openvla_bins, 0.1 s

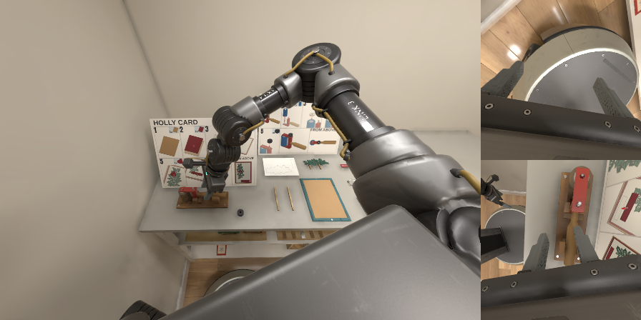R -124 112 580, -38 66 65, -32 -75 58, 40. L -256 790 727, 17 49 85, 70 -67 25, 110. Head -22 49. Camera 1446, 0 -66 -75

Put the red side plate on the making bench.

118 124 127 125 129 140 93 128 128 128 128 128 128 255 128 128
